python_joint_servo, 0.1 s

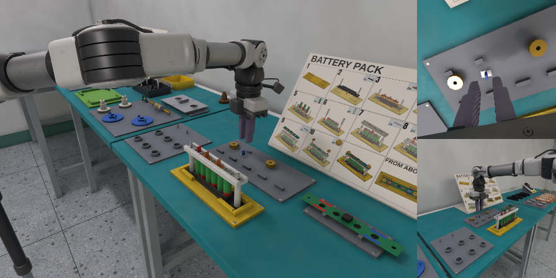R joints 44 102 -101 78 -76 82 24, 840 -62 62, 0 0 -100, 14 -99 0, 18. Torso joints 586. Base. Camera 506 -689 409, 30 84 -45, 94 -34 -1
arm.servo_j([0.770, 1.776, -1.763, 1.361, -1.325, 1.431, 0.413])
arm.gripper.move(0.018)
torso.move(0.586)
base.move(0.000, 0.000, 0.000)

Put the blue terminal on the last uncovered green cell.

arm.servo_j([0.781, 1.770, -1.771, 1.387, -1.338, 1.409, 0.436])
arm.gripper.move(0.019)
